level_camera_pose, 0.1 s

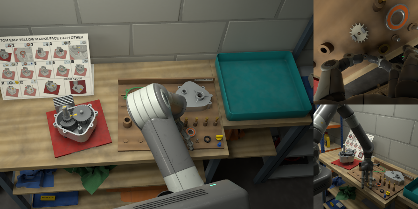R 108 1412 736, 0 100 0, 80 0 -61, 9, tips 0 -18 158, 30 107 169, 0 14 160, -30 108 170. Base. Camera 1441, 4 84 54, 100 -4 0
R527853434500600500580500439009t500500500i500500500m500500500r500500500 B500500500

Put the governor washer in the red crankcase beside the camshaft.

R527851434500600500580500439000t500503498i500494504m500496498r500495503
